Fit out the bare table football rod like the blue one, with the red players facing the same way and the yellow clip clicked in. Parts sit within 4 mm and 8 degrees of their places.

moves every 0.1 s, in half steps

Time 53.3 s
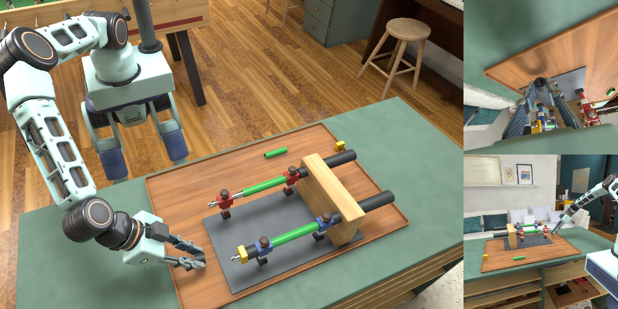C549 R473683331560579508481505598026e393587393

R479438560480484493500
R478440569475482493500
R483444569475480493500
R495456562480484493500
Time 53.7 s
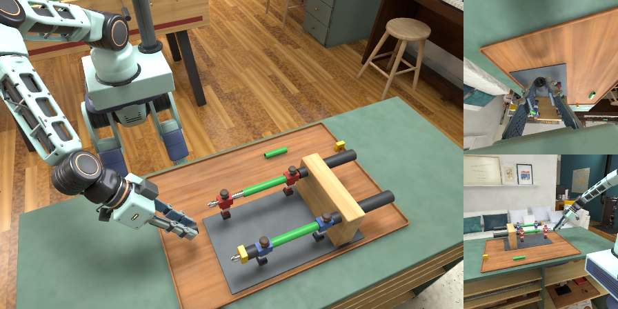C549 R469670345563577501469524592026e380570404

R508470553487488494500
R517486536492492497500
R518498519
R516504509
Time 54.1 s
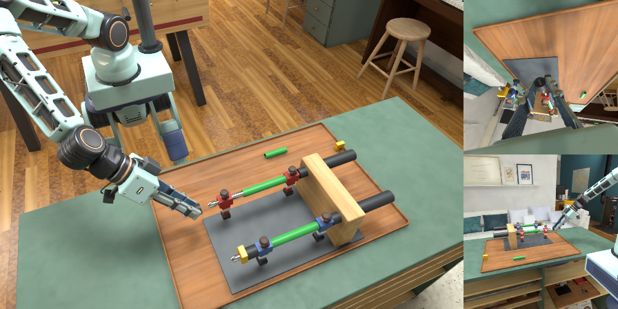C549 R471666353565576499465532588026e376566409

hold
hold
R500500500
hold
hold
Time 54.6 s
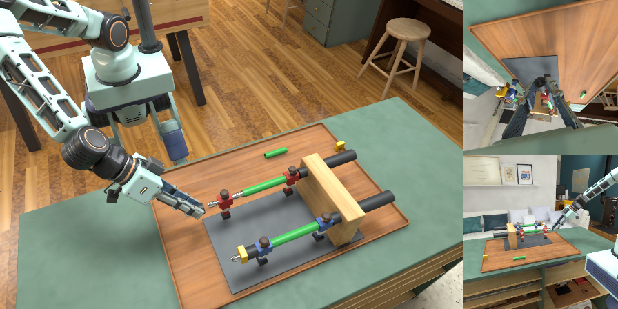C549 R473666353565576499465532588026e377566408

hold
R503498501
R505498502
R510500504
R511500506498502501500
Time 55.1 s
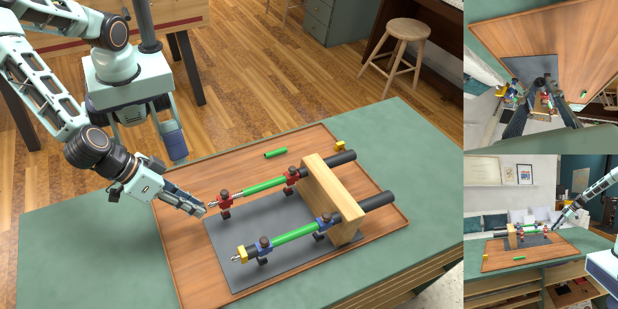C549 R474666354565576499465532588026e378566408

R511500506
R512498504500500500500
R513500506
R513500506
